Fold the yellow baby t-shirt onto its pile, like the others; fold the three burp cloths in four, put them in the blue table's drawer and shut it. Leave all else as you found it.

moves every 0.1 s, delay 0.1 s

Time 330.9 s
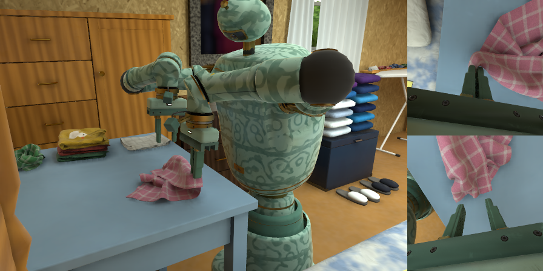C517 R468570469495600493405493468038e434532532 L494580425492600496450500587003e548514377

R488495477501517498500
R489500471501517499500
R488501465501517499500
R489502462501517499500
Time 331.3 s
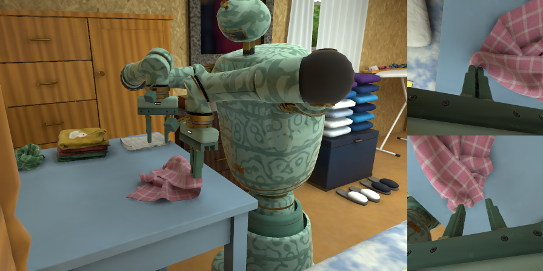C517 R464569459496600496401496489038e436530527 L493580425493600496450500587003e548514377

R490502462501517499500
R491503464500517499500
R492505466500515499500e516505473
R493510469500514499500
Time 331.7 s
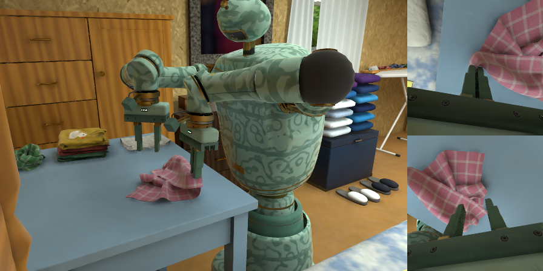C517 R459571442498600499401498516038e444528512 L493580425492600496450500587003e548514377

R495516471500513499500
R496519473500511499500
R497520476499510499500
R498517482499508499500
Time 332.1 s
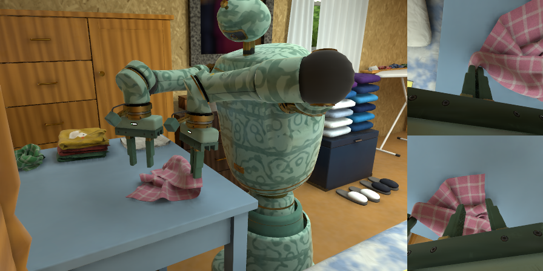C517 R457578431500600500405500532038e451532502 L493580425492600496450500587003e548514377

R499513488499506500500
R500507494
hold
R500500500
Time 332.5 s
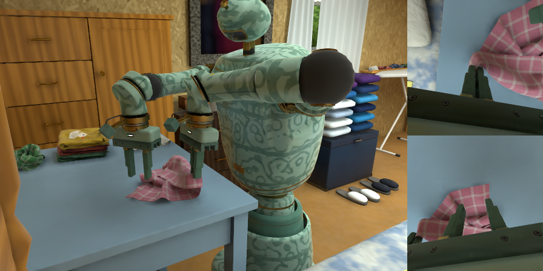C517 R456581428500600499407500537038e453534499 L493580425492600496450500587003e548514377

R500500500500500500500
hold
hold
R500503500
R499509499500501500500
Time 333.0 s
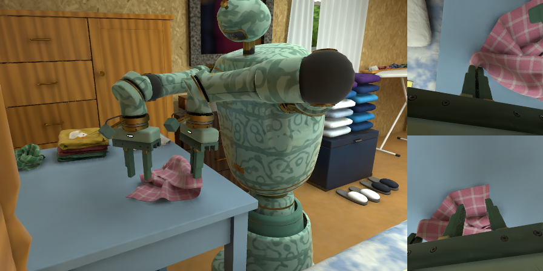C517 R456582427500600500407501537038e453534499 L493580425492600496450500587003e548514377

R498515499500502500500
R498519499500502500500
R498519499500502501500
R499517499
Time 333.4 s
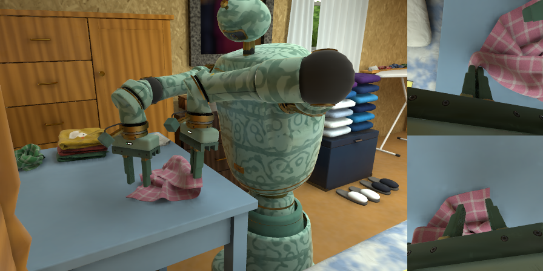C517 R455587427500600500408500539038e454538499 L493580425492600496450500587003e548514377

R500514500
R500510500
hold
R500501500500500500500
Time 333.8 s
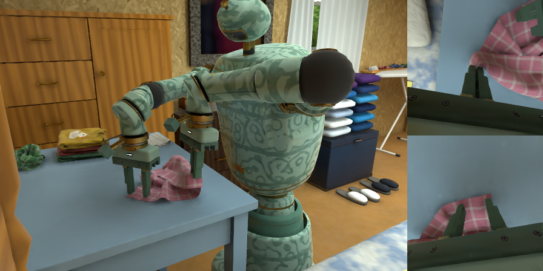C517 R455594427500600500409500540038e455541499 L493580425492600496450500587003e548514377

hold
hold
R501499501
R501500501
R500501501
